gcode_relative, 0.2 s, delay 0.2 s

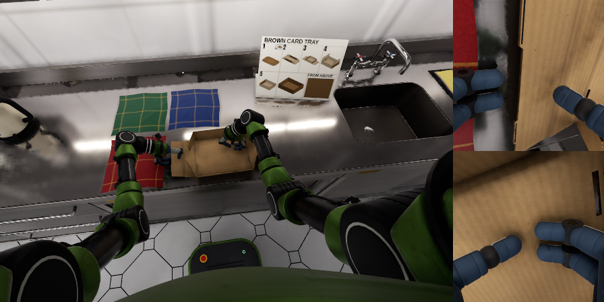R 589 -112 4, 0 0 -100, -24 -97 0, 12, tips 0 -15 130, 12 14 131, -12 14 130. L 553 168 18, 0 -35 -94, 0 -94 35, 43, tips 0 31 129, 12 -30 130, -12 -30 131. Base. Camera 96 -9 873, 48 -7 -88, -15 -99 0

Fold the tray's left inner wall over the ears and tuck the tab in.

T1 G91 G1 X0.0 Y0.0 Z0.0 A0.0 B0.0 C0.0 S19.0
T2 G91 G1 X0.3 Y-6.9 Z-0.3 A0.0 B0.0 C0.0 S43.9
